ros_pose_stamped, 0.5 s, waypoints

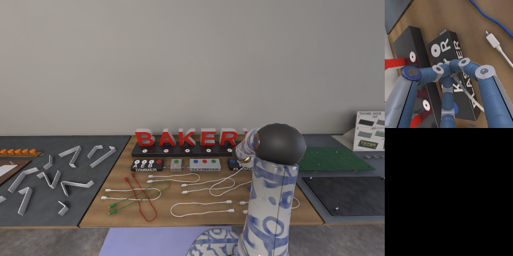R 537 -219 86, 37 -54 -76, -39 65 -65, 3, tips 0 -6 142, 12 2 145, -11 4 145. Base. Camera 28 149 716, 82 -2 -58, -2 -100 0
pose: {position: {x: 0.5369, y: -0.2189, z: 0.0860}, orientation: {x: -0.254, y: 0.902, z: -0.332, w: 0.109}}
gripper: {position: 0.0034}
thumb: {thumb_x: 0.0000, thumb_y: -0.0058, thumb_z: 0.1422}
index: {index_x: 0.0116, index_y: 0.0023, index_z: 0.1451}
middle: {middle_x: -0.0109, middle_y: 0.0036, middle_z: 0.1446}
base: {forward: 0.0000, left: 0.0000, turn_left: 0.000}

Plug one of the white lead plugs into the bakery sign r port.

pose: {position: {x: 0.5868, y: -0.1957, z: 0.1069}, orientation: {x: -0.070, y: 0.993, z: -0.089, w: 0.045}}
gripper: {position: 0.0000}
thumb: {thumb_x: 0.0000, thumb_y: 0.0010, thumb_z: 0.1383}
index: {index_x: -0.0092, index_y: -0.0037, index_z: 0.1321}
middle: {middle_x: 0.0091, middle_y: -0.0034, middle_z: 0.1316}
base: {forward: -0.0001, left: 0.0000, turn_left: 0.000}
